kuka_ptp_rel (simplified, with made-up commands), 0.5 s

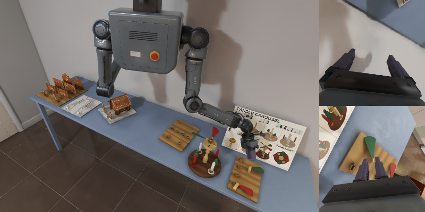R joints -15 -1 76 77 24 -56 148, -99 -679 878, -38 -35 -86, -79 -35 50, 22. L joints -16 4 2 134 -31 -83 32, 420 225 1139, 56 0 -83, 0 100 0, 94. Torso joints 667. Base. Camera -887 -230 1755, 79 14 -59, 20 -98 4

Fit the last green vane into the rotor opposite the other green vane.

R: PTP_REL {A1 1.15, A2 0.46, A3 0.62, A4 -1.20, A5 2.00, A6 0.39, A7 -1.03}
L: PTP_REL {A1 0.04, A2 -0.02, A3 -0.06, A4 0.02, A5 0.01, A6 -0.06, A7 0.03}
